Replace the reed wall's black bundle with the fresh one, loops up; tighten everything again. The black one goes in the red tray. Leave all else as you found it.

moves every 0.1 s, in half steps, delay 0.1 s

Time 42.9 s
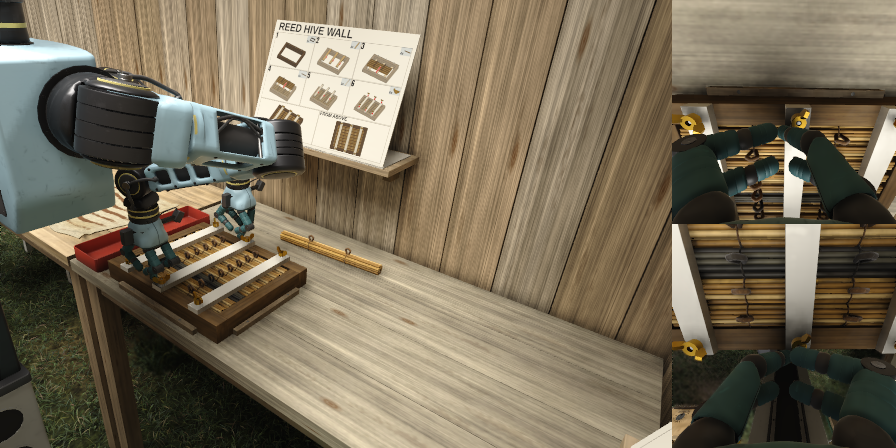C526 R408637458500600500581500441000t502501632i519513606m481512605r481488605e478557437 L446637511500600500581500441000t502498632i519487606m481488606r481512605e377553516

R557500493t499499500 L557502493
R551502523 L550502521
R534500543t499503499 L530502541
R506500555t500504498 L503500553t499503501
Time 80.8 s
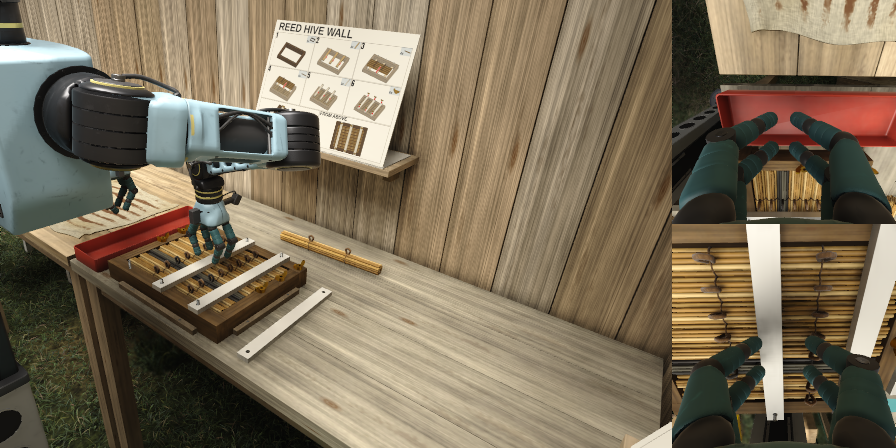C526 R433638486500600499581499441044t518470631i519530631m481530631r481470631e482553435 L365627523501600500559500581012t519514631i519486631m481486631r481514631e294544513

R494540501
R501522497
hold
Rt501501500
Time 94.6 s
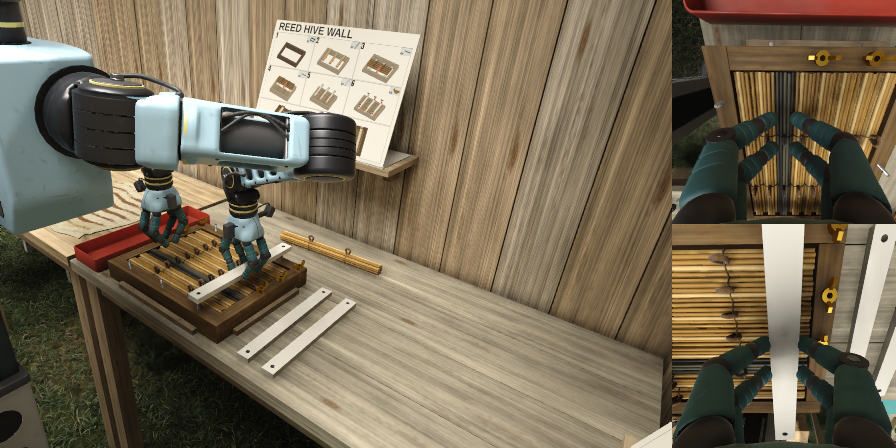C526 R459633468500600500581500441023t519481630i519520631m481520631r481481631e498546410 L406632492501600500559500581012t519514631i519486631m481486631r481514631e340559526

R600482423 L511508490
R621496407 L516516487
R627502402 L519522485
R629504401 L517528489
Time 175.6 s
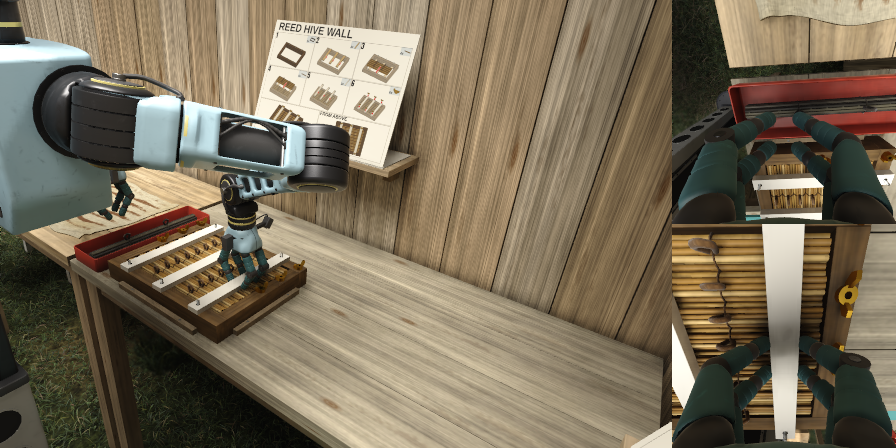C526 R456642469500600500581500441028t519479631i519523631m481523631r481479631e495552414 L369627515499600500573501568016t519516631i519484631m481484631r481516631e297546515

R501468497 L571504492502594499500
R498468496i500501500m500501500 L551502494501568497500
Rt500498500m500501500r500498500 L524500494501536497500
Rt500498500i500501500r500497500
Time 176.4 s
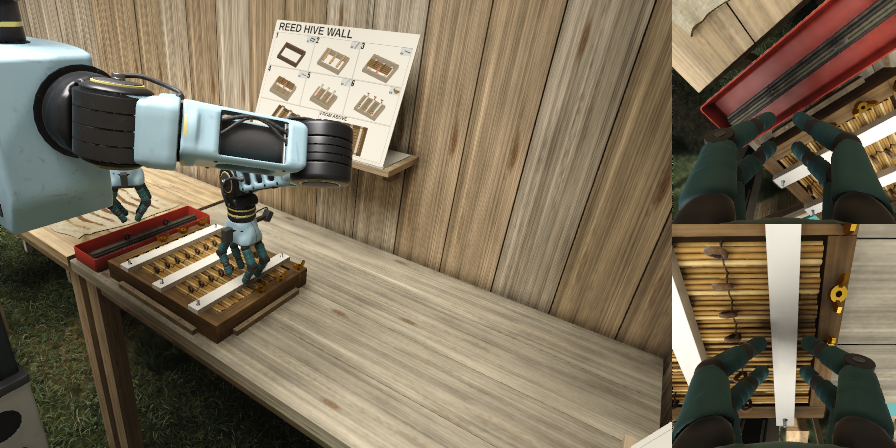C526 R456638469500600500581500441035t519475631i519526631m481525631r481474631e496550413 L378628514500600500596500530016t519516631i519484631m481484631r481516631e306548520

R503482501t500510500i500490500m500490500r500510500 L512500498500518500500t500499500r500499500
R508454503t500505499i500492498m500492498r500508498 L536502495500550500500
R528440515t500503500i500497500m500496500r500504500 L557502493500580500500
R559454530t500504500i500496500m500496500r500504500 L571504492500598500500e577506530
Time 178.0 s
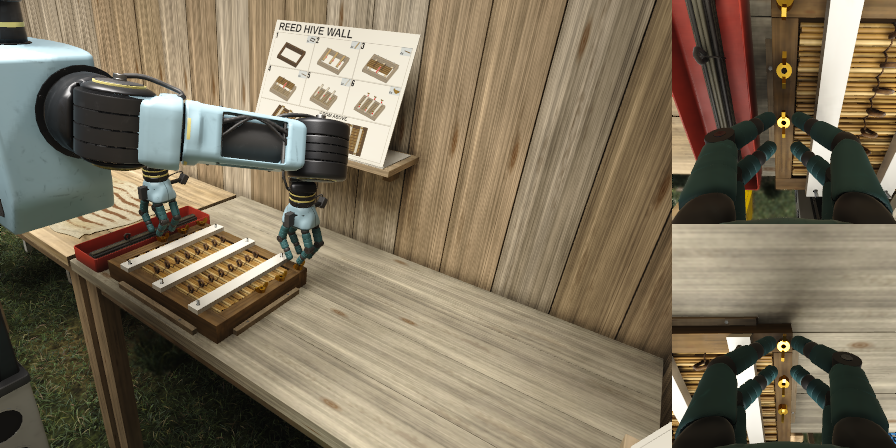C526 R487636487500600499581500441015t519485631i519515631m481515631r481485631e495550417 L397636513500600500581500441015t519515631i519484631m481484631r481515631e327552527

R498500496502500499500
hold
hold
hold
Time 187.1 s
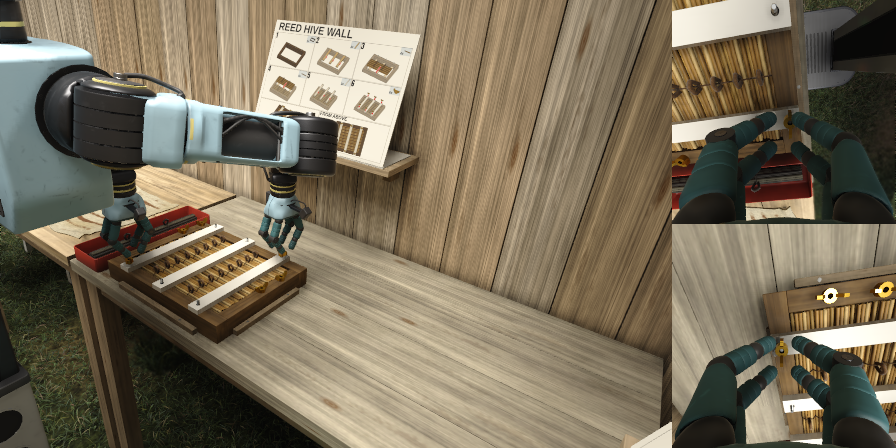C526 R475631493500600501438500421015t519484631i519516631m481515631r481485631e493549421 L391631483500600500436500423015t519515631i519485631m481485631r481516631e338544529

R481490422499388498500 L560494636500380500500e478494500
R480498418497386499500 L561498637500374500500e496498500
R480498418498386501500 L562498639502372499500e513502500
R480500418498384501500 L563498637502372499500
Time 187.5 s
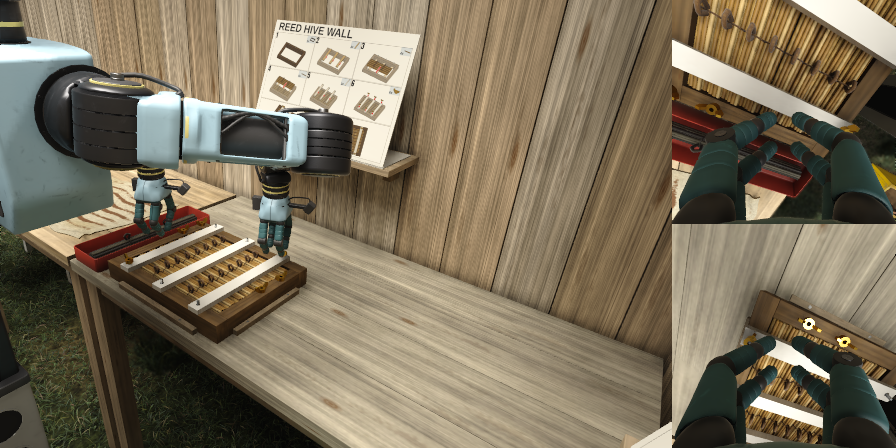C526 R472629480501600501498501400015t519484631i519516631m481515631r481485631e497546412 L401629506499600499499499400015t519515631i519485631m481485631r481516631e336543529

R480500418498384501500e516484449 L563498637502374499500
R480506418498384501500e513482452 L558502632502382499500
R481514424498392501500 L552508620503398501500
R485530442498420501500 L537528587504432500500
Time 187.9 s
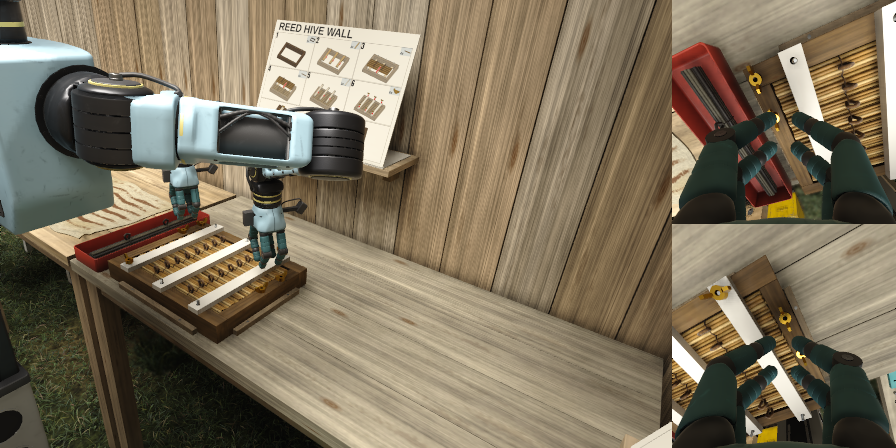C526 R469630467500600501561500421015t519484631i519516631m481515631r481485631e500543403 L412630529500600499566499425015t519515631i519485631m481485631r481516631e342545529

R490540464498454501500 L522542550
R495534482 L508538520
L503522505
R496506497 L500508500502500499500
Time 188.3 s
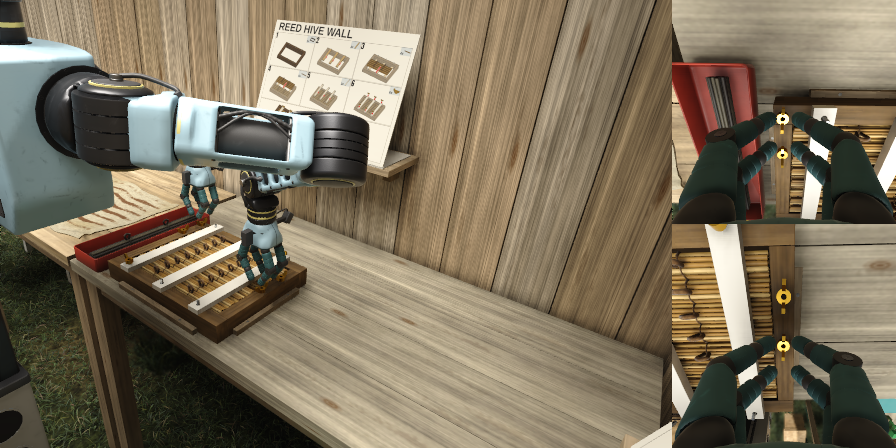C526 R468636461500600500581500441015t519484631i519516631m481515631r481485631e500545401 L416635538499600500581500441015t519515631i519485631m481485631r481516631e347549528

hold
hold
hold
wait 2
R498498501
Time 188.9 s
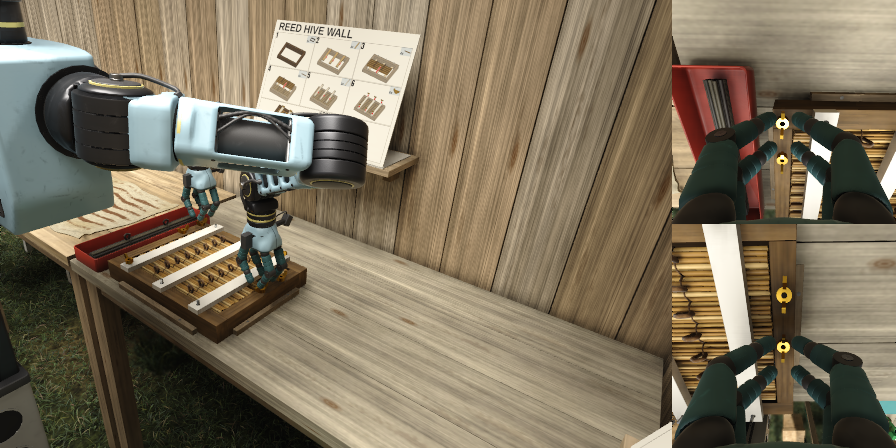C526 R467636461500600500580500441015t519484631i519516631m481515631r481485631e500545401 L416636538500600500581500441015t519515631i519485631m481485631r481516631e347549528

hold
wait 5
R499510498500506500500 L497508499500506500500
R499520498500510500500 L496518500500510500500
R499528498 L496528500
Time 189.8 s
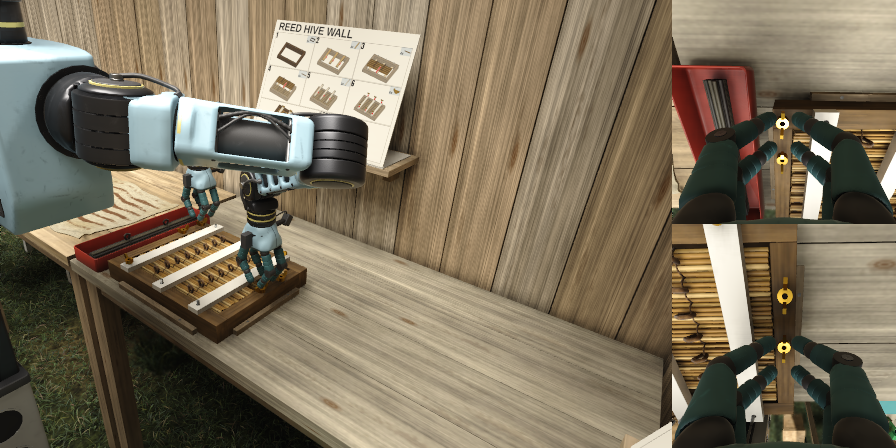C526 R467637461500600500579500439015t519484631i519516631m481515631r481485631e500546402 L416637538500600500580500440015t519515631i519485631m481485631r481516631e347550528

R497528499 L497528499
R497520499502502499500 L497520499
hold
hold
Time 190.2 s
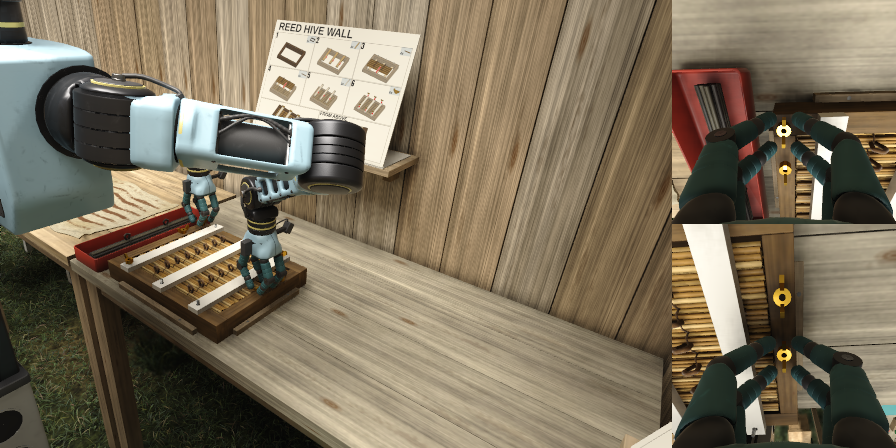C526 R467641461500600500578500437015t519484631i519516631m481515631r481485631e499548403 L415641539499600500578500437015t519515631i519485631m481485631r481516631e348551527

hold
Rt500504500i500495500m500496500r500504500 Lt500496500i500505500m500505500r500496500
hold
Rt500504500i500495500m500496500r500504500 Lt500496500i500505500m500505500r500496500
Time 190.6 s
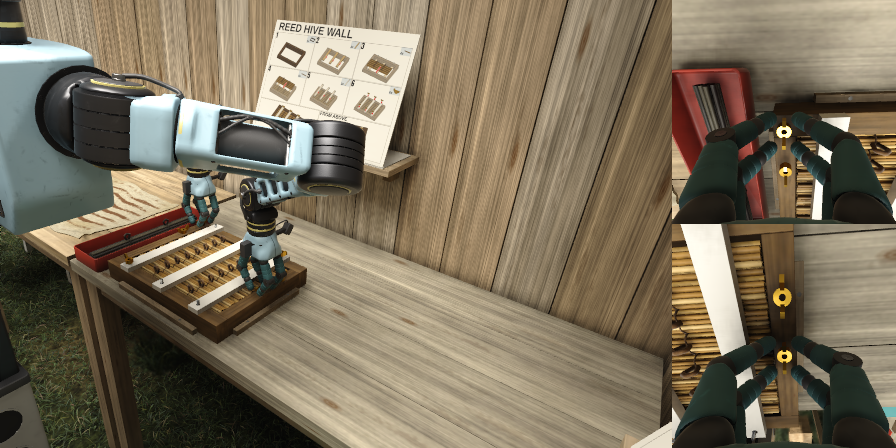C526 R467641461500600500577500437012t519486631i519514631m481514631r481486631e499548403 L415641539500600500578500437011t519514631i519486631m481487631r481514631e348552527

Rt500504500i500495500m500496500r500504500 Lt500496500i500505500m500505500r500496500
Rt500504500i500495500m500496500r500504500 Lt500496500i500505500m500505500r500496500
Rt500504500i500495500m500496500r500504500 Lt500496500i500505500m500505500r500496500
Rt500505500i500495500m500496500r500504500 Lt500501500i500501500m500505500r500495500
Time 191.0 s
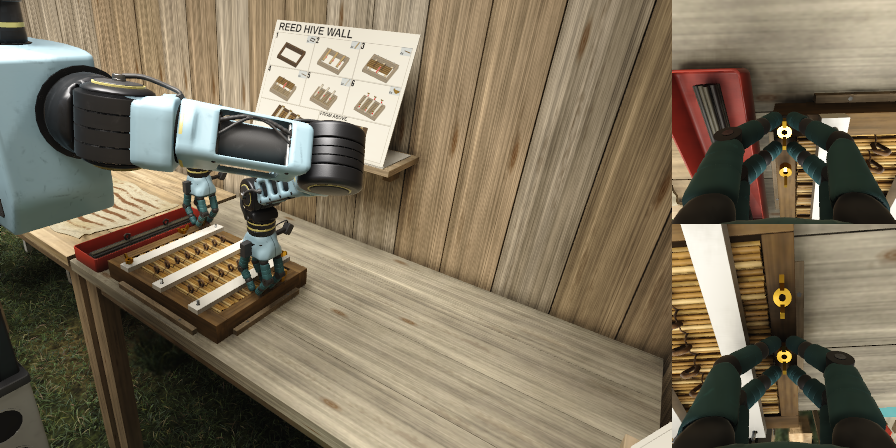C526 R467641461500600500577500437002t519490631i519509631m481510631r481491631e499548403 L415641539500600500578500437002t519509631i519491631m481492631r481510631e348551527

Rt500501500i500497499m500499500r500501500 Lt500496498i500507497m500507497r500494497
Rt500505497i500490495m500492496r500508496 Lt500491496i500514493m500513493r500487494
Rt500510494i500483490m500485492r500515492 Lt500487494i500519490m500519489r500481490
R499498498t500513493i500480489m500482490r500518490 Li500518490r500482490
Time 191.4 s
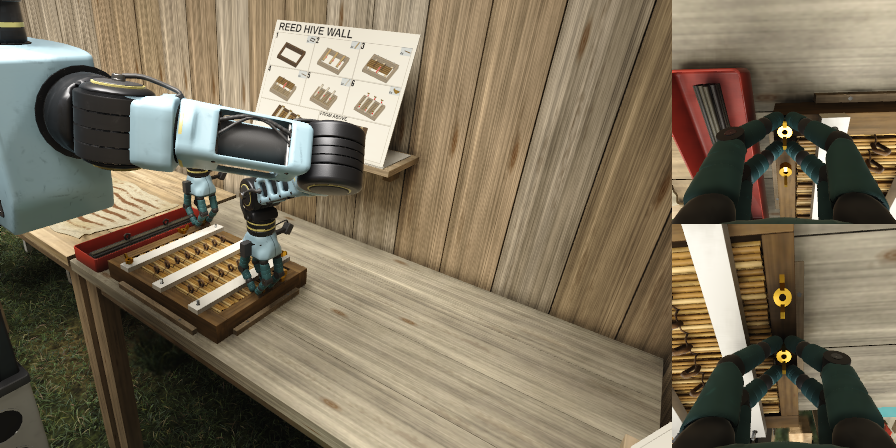C526 R467641461500600500577500437000t519491631i519507631m481508631r481492631e499548403 L415641539500600500578500437000t519508631i519493631m481493631r481509631e348552527

R499492498t500512494 L499492498
R498482496i500482490 L499484498500502500500
R493462495500504500500 L499472498500506500500
R483446489500510500500 L500462496500512500500
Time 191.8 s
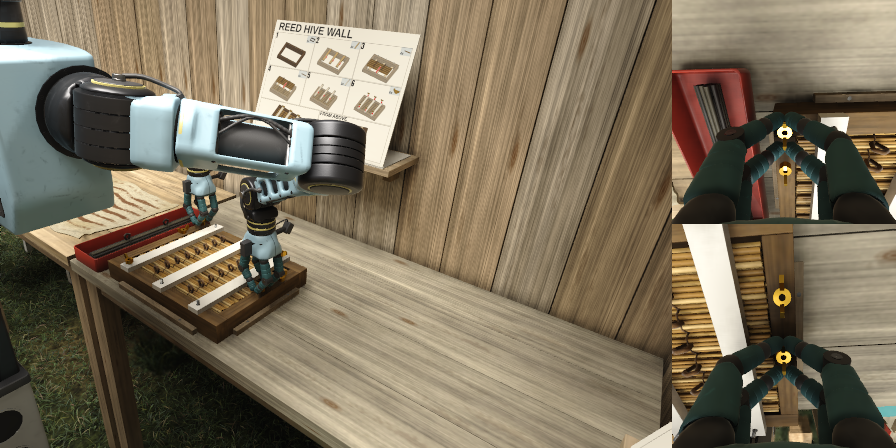C526 R467640461500600501577500437000t519492630i519506631m481507630r481493630e500547402 L415640539500600500578500437000t519508630i519493631m481494631r481508630e347551528

R451450471500522500500 L510456488500522500500
R418468451500532500500 L524458481500534500500
R394486436498540501500e496512509 L539470471500540500500
R388496432498542501500 L546486467500542500500
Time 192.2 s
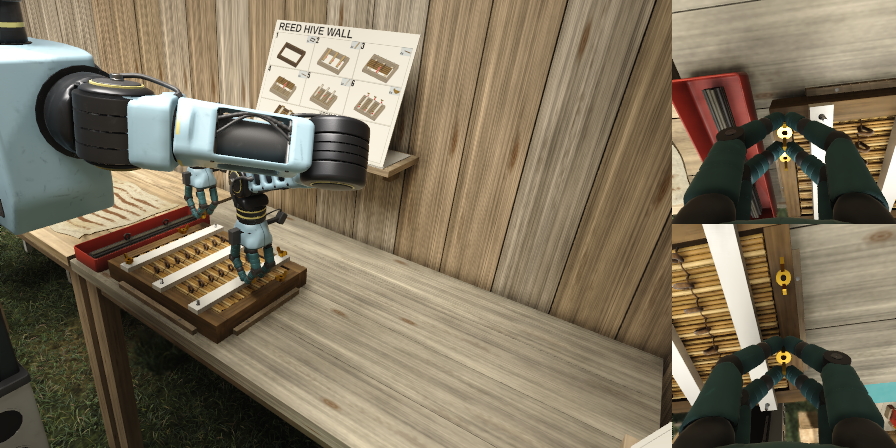C526 R459632456500600501568501427000t519492630i519506631m481507630r481493630e500546400 L418633537500600500568500427000t519508630i519493631m481494631r481508630e349548528

R394500436498540501500 L546498467499538498500
R406502446500534500500 L539506471499532498500
R428510458500522500500 L527512479499522498500
R451518471 L515516485
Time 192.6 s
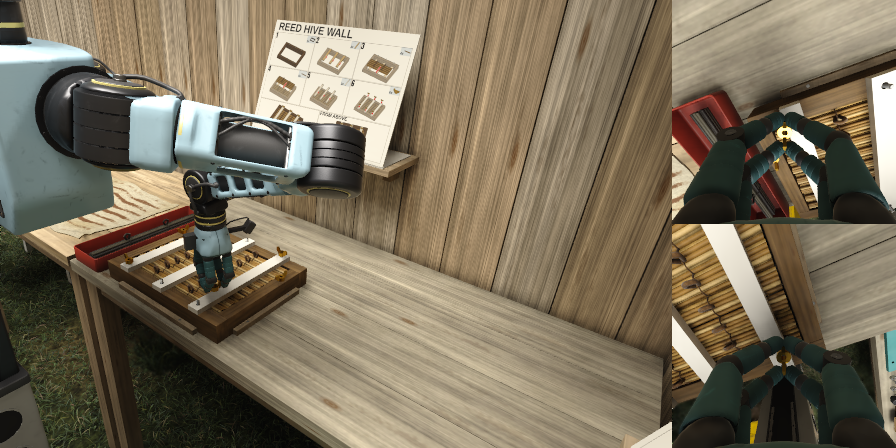C526 R442632446501600501551500414000t519492630i519506631m481507630r481493630e499551404 L425633532500600500551500414000t519508630i519493631m481494631r481508630e355549526

R474516484
L501506497
R496502497498500501500
hold
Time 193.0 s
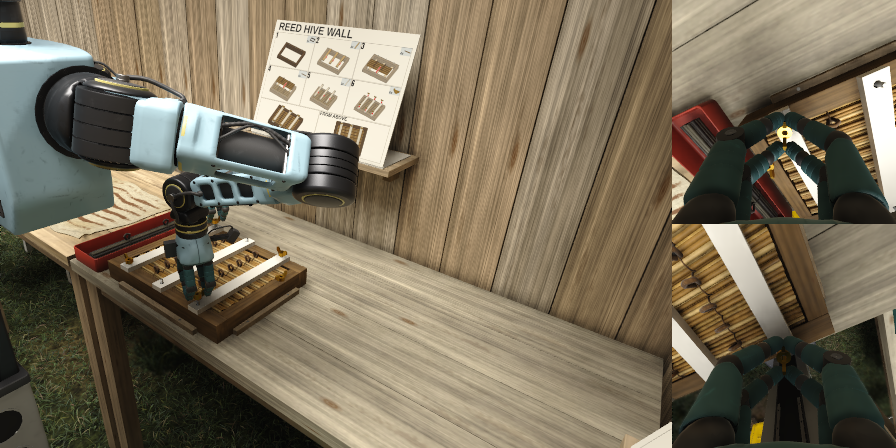C526 R437635443500600501548500412000t519492630i519506631m481507630r481493630e498554405 L427635531500600500548500412000t519508630i519493631m481494631r481508630e356550526

hold
hold
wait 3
R501502497 L497502499
R501504497 L498504501
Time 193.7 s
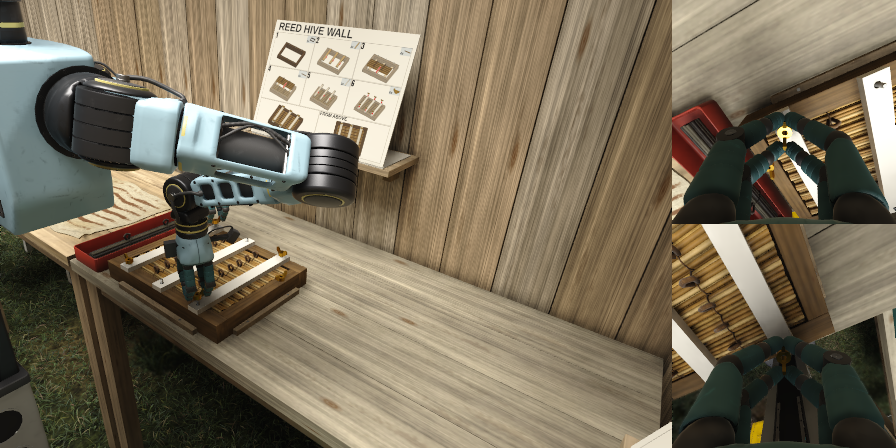C526 R437635443500600500548500412000t519492630i519506631m481507630r481493630e498554405 L427635531500600500548500412000t519508630i519493631m481494631r481508630e356550526

R501506497 L498506501
R499508498 L499506498
R499508498 L499508498
R499508498 L497508499
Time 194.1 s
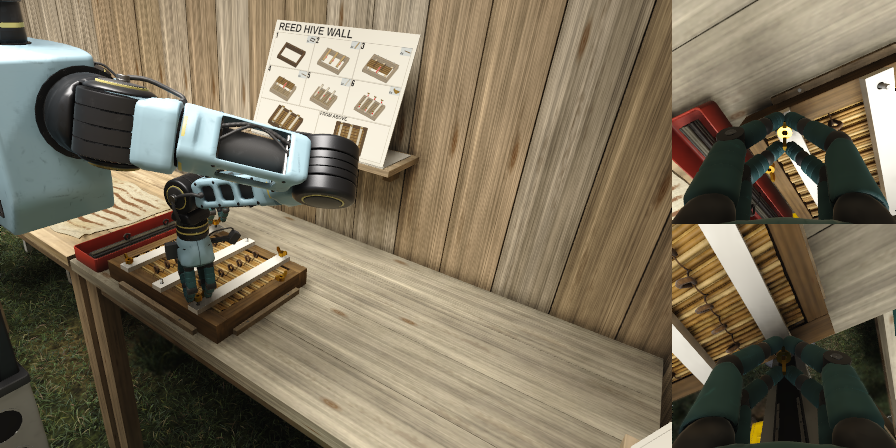C526 R437636443500600500548500412000t519492630i519506631m481507630r481493630e498554405 L427636531500600500548500412000t519508630i519493631m481494631r481508630e356551526

R499508498 L497508499
R497508499502506499500 L497506499501506502500
R497504499502536499500 L499504498500536500500
R499502498500572500500e500514487 L499502498502570499500
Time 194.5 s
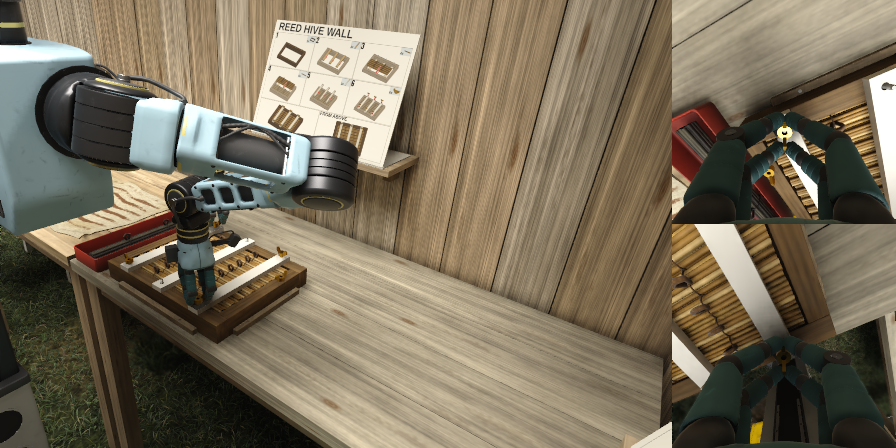C526 R437638443500600500547500411000t519492630i519506631m481508630r481493630e497555405 L427637531500600500546500411000t519508630i519493631m481494631r481509631e357551525

R498500496501598502500 L499502498502598499500
R498500496500608500500 L499502498500608500500
R498500496500610500500 L499502498500612500500
R498500496500612500500 L498500496500612500500
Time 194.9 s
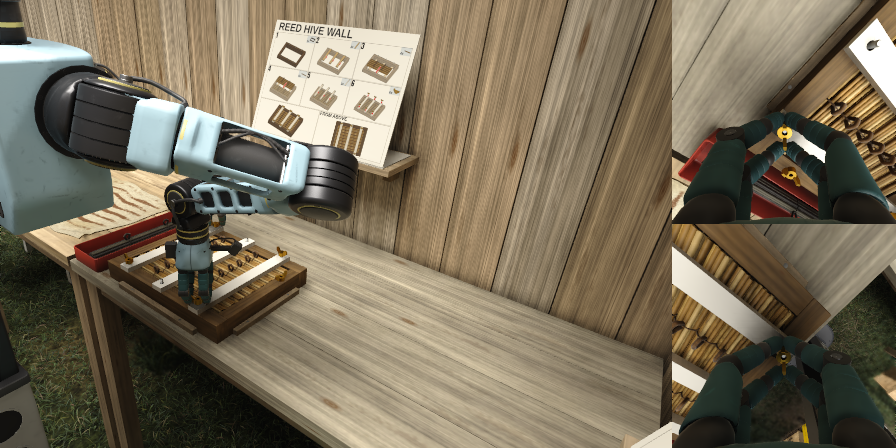C526 R437638443500600500494500400000t519492630i519506631m481508630r481493630e497559401 L427637531500600500494500400000t519508630i519493631m481494631r481509630e357551525

R496500497500612500500e494524480 L498500496500612500500
R496500497500606500500 L498500496500606500500
R496500497500574500500 L498500496500576500500
R496500497500540500500
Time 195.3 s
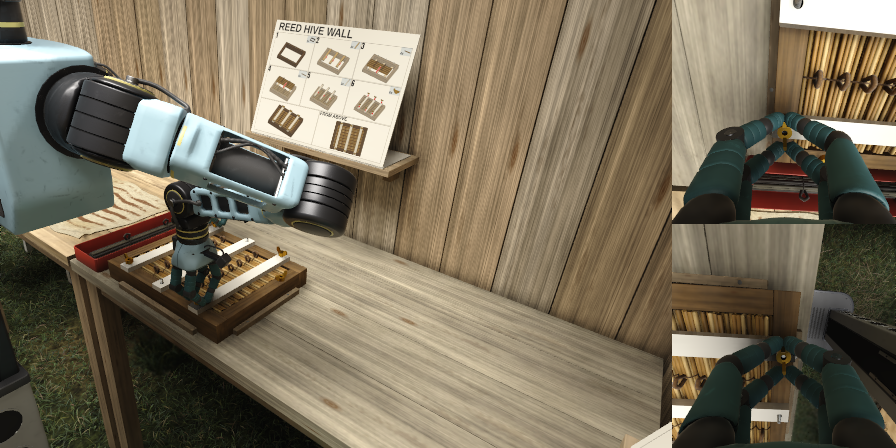C526 R437638443500600500436500424000t519492630i519506631m481507630r481493630e496563398 L427637531500600501436500423000t519508630i519493631m481494631r481509630e357550526

hold
hold
hold
Rt500508497i500487494m500487494r500513494 Lt500492497i500514493m500513493r500486493
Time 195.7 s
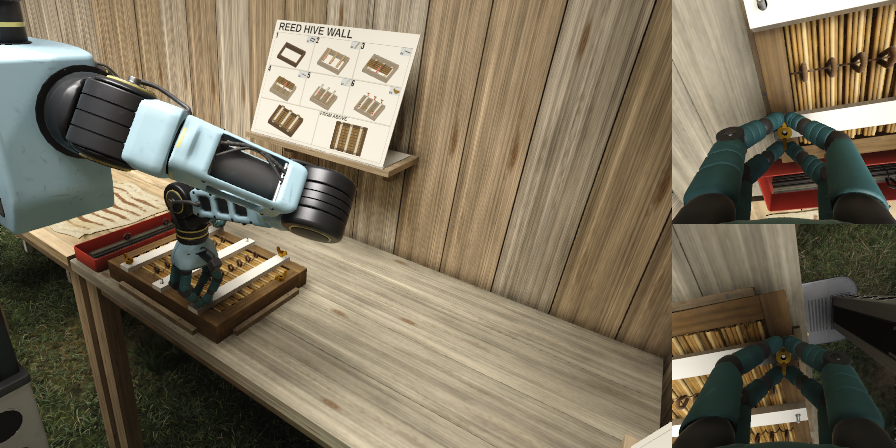C526 R437638443500600500427500431000t519491631i519506631m481508630r481492630e496564397 L427637531500600501428501431000t519508630i519493631m481493631r481509630e357550526

Rt500503499i500495498m500495498r500504498 Lt500497499i500505498m500505498r500495498
Rt500499500i500501500m500501500r500499500 Lt500501500i500499500m500499500r500501500
Rt500497500i500503500m500503500r500497500 Lt500503500i500497500m500497500r500503500
Rt500496500i500505500m500505500r500496500 Lt500505500i500495500m500495500r500505500
Rt500494500i500509500m500507500r500494500 Lt500507500i500493500m500492500r500507500
R499500498i500507500m500505500 Lt500505501r500504501
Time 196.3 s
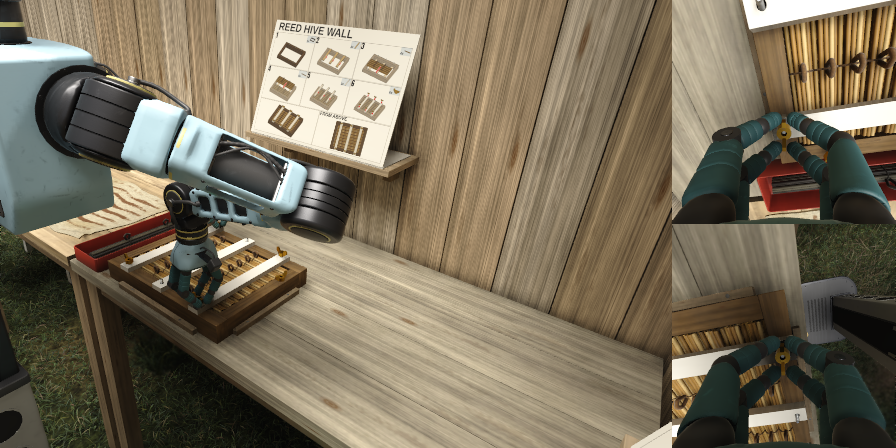C526 R437638443500600500428500431008t519487631i519511631m481512630r481488631e496564398 L427638531500600501428500431009t519513630i519488631m481489631r481513631e357551525

Rt500498500 Lm500496500
R500494500 L498496501i500499500
R504472503 L497480499500492500500
R511450508500494500500 L495462498500478500500e492478506
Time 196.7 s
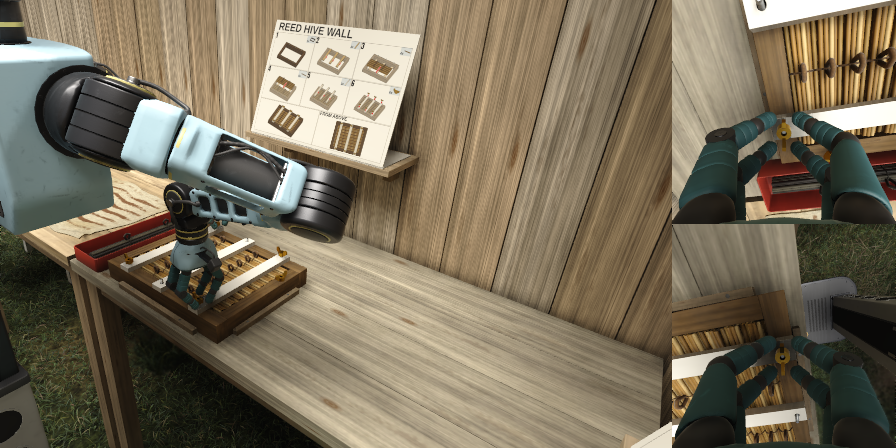C526 R437636443500600500428500431015t519485631i519516631m481515630r481485631e496563397 L427637531500600500429500430015t519516631i519484631m481485631r481515631e357550526

R534450525500460500500m500501500 L484452495500448500500e481470510
R560464545500424500500 L471458493500422500500e473472512
R580482562500394500500 L460472489500402500500
R588492569502384499500e512452510 L451486489498394501500
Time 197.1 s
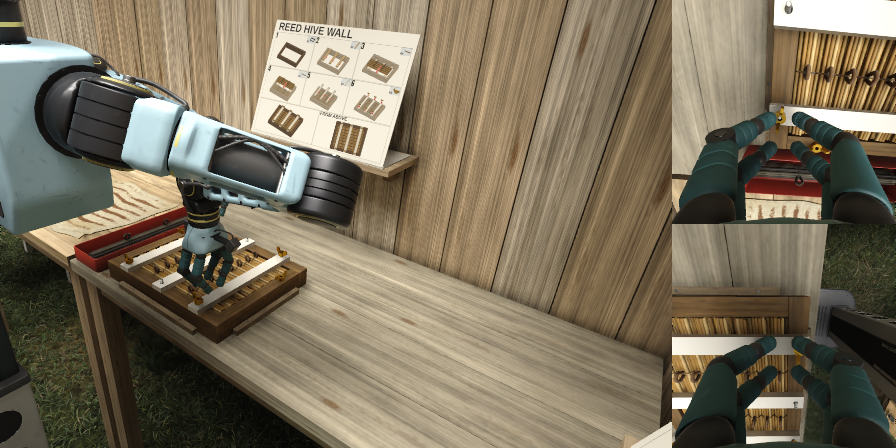C526 R446630449500600500456500410015t519485631i519516631m481516630r481484631e498556397 L423630530500600501460501408015t519516631i519485631m481485631r481515631e352545528

R589496571502380499500 L446494488498392501500
R591496570502378499500 L445498486498392501500
R590498568502378499500 L444500484500392500500
R590498568502378499500 L445500486500392500500
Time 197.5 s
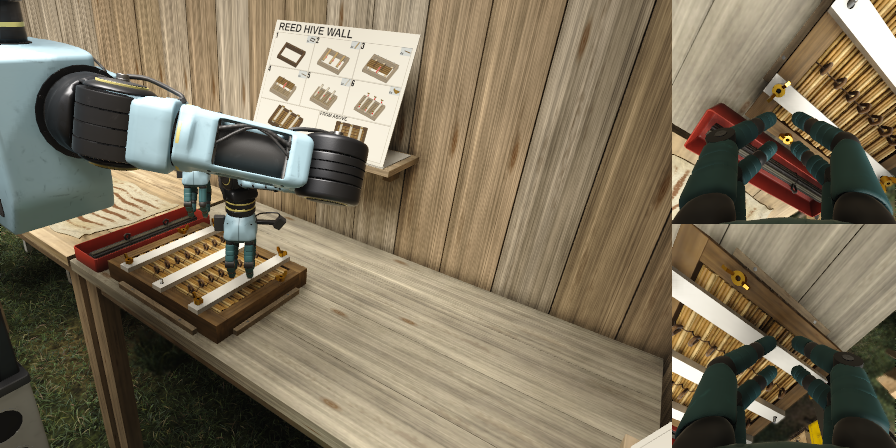C526 R461630461499600500525500403015t519485631i519516631m481516630r481484631e499550400 L415629528500600500522500403015t519516631i519485631m481485631r481515631e344544529

R589502566502382499500 L448508487500392500500
R583510563502390499500 L453516488500398500500
R561526547501424497500 L466530491499420503500
R535540527 L478538493499446503500
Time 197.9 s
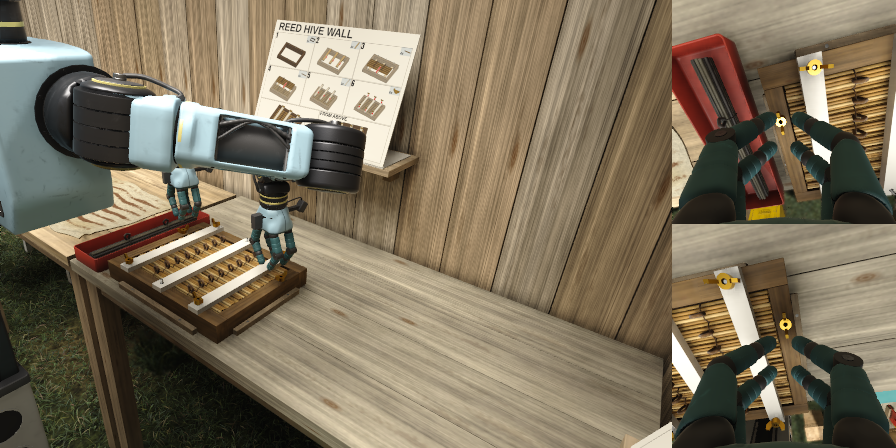C526 R475631472499600499577500436015t519485631i519516631m481516630r481484631e499549405 L407632526501600500573500432015t519516631i519485631m481485631r481515631e336546529

R514536509502486499500 L491532496500472500500
L496516497500488500500
hold
hold
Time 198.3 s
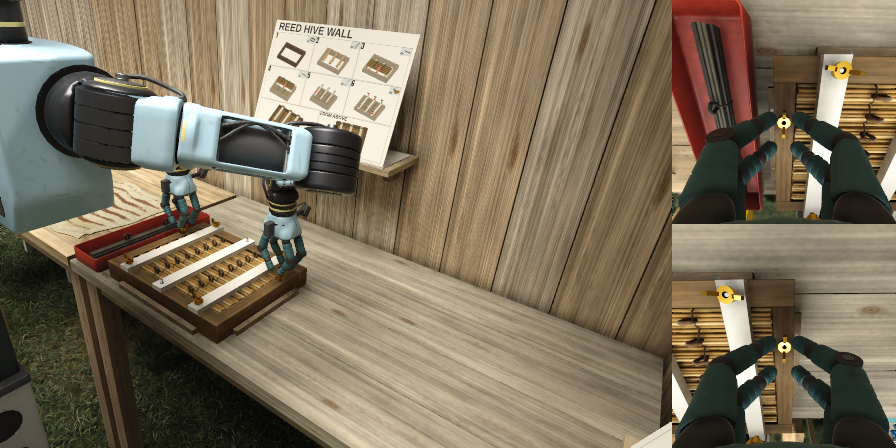C526 R477636474499600500581500441015t519485631i519516631m481516630r481484631e498550406 L406636526500600500581500441015t519516631i519485631m481485631r481515631e336548529

hold
hold
hold
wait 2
R499510498500506500500 L499510498500502500500
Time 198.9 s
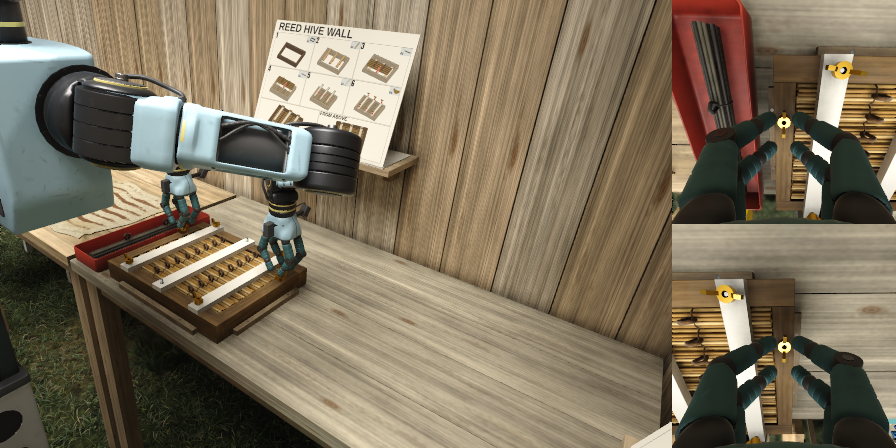C526 R477636474500600500581500441015t519485631i519516631m481516630r481484631e498551406 L406636526500600500581500441015t519516631i519485631m481485631r481515631e337548529

R500520500499510498500 L500520500
R500530500 L500528500
R500528500502506499500 L500528500502502499500
R499520498 L497520499
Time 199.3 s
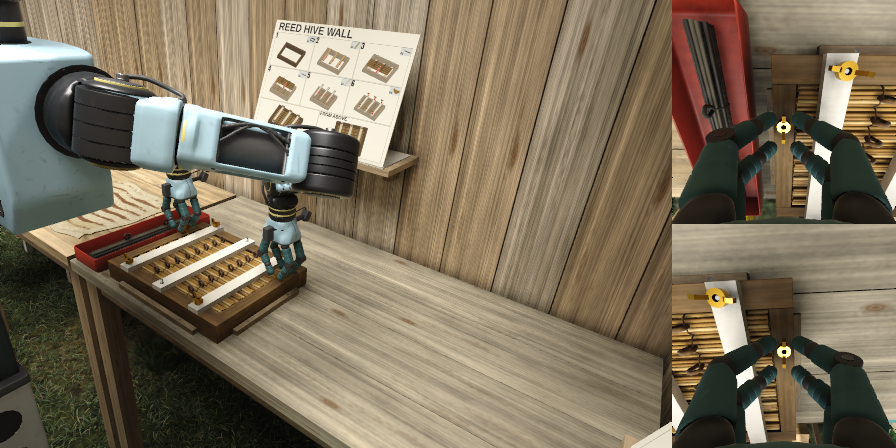C526 R477640474500600500578500437015t519485631i519516631m481516630r481484631e497553407 L406640526500600500580500440015t519516631i519485631m481485631r481515631e338550528

hold
L499502498
hold
hold
